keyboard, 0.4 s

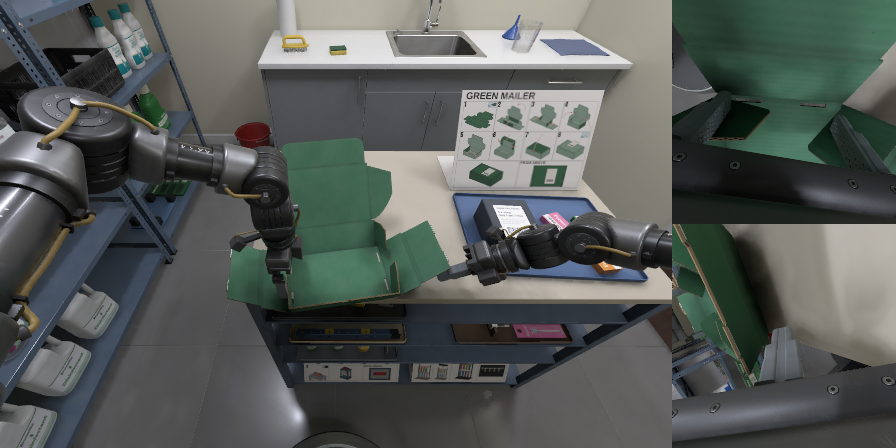R 253 595 370, -76 64 7, 64 77 0, 0. L -118 595 382, 0 100 -1, 0 1 100, 110. Base. Head 0 48. Camera 1523, 0 74 67, 100 0 0

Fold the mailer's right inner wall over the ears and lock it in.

L> a1 r6
